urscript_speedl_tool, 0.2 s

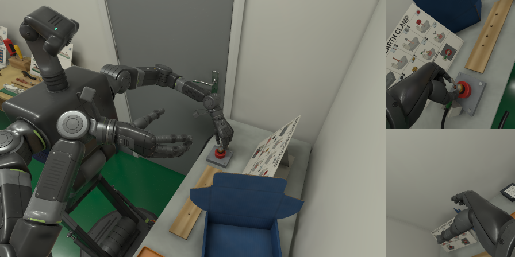R -49 397 468, 77 13 63, 61 14 -78, 96, tips 15 -12 123, 21 106 124, 4 106 125, -13 107 122, -28 104 102. L 138 866 876, 6 100 3, -49 0 87, 14, tips 19 -26 125, 14 -68 126, 6 -43 74, -10 -41 66, -22 -39 60. Base. Camera 962, 0 66 75, 100 0 0

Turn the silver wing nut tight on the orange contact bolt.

speedl(in_tool([0.000, 0.000, 0.000, 0.00, 0.00, 0.00]), a=5) # right
rq_move(0) # right
set_thumb([0.000, 0.000, 0.000]) # right
set_index([0.000, 0.000, 0.000]) # right
set_middle([0.000, 0.000, 0.000]) # right
set_ring([0.000, 0.000, 0.000]) # right
set_little([0.000, 0.000, 0.000]) # right
speedl(in_tool([0.003, 0.002, 0.002, -0.01, 0.03, -0.32]), a=5) # left
rq_move(223) # left
set_thumb([-0.008, 0.013, 0.001]) # left
set_index([0.000, -0.011, 0.001]) # left
set_middle([0.000, 0.000, 0.000]) # left
set_ring([0.000, 0.000, 0.000]) # left
set_little([0.000, 0.000, 0.000]) # left
set_base([0.000, 0.000, 0.00])
